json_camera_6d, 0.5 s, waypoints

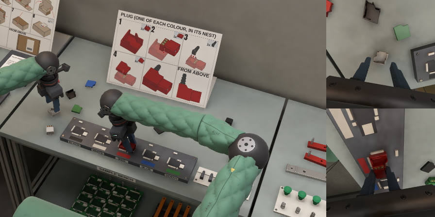R -115 132 1916, 25 74 62, 35 -67 65, 26. L -419 -16 2027, -5 68 73, 62 60 -52, 49. Base. Camera 1532, 5 -68 -73
{"right": {"position": [-0.115, 0.132, 1.916], "rotation": [-0.901, -0.058, 0.430, 0.355, -0.670, 0.652], "gripper": 0.026}, "left": {"position": [-0.419, -0.016, 2.027], "rotation": [0.787, -0.424, 0.449, 0.615, 0.596, -0.516], "gripper": 0.049}, "base": [0.000, 0.000, 0.000]}

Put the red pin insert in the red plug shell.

{"right": {"position": [-0.116, 0.134, 1.918], "rotation": [-0.901, -0.058, 0.431, 0.355, -0.670, 0.652], "gripper": 0.014}, "left": {"position": [-0.419, -0.016, 2.028], "rotation": [0.787, -0.424, 0.449, 0.615, 0.596, -0.516], "gripper": 0.049}, "base": [0.000, 0.000, 0.000]}
